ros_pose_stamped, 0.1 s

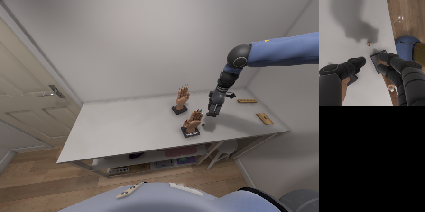R 595 -323 1058, -2 0 -100, -98 18 2, 26, tips 0 -25 176, 15 23 178, -15 23 178. Base. Camera 135 -5 1608, 67 3 -75, 4 -100 -1
pose: {position: {x: 0.5948, y: -0.3234, z: 1.0580}, orientation: {x: 0.639, y: -0.769, z: -0.006, w: 0.008}}
gripper: {position: 0.0261}
thumb: {thumb_x: 0.0000, thumb_y: -0.0252, thumb_z: 0.1761}
index: {index_x: 0.0152, index_y: 0.0232, index_z: 0.1780}
middle: {middle_x: -0.0152, middle_y: 0.0235, middle_z: 0.1781}
base: {forward: 0.0000, left: 0.0000, turn_left: 0.000}

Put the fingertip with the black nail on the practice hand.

pose: {position: {x: 0.6017, y: -0.3397, z: 0.9974}, orientation: {x: 0.569, y: -0.822, z: 0.001, w: 0.003}}
gripper: {position: 0.0262}
thumb: {thumb_x: 0.0000, thumb_y: -0.0253, thumb_z: 0.1761}
index: {index_x: 0.0152, index_y: 0.0233, index_z: 0.1779}
middle: {middle_x: -0.0152, middle_y: 0.0236, middle_z: 0.1780}
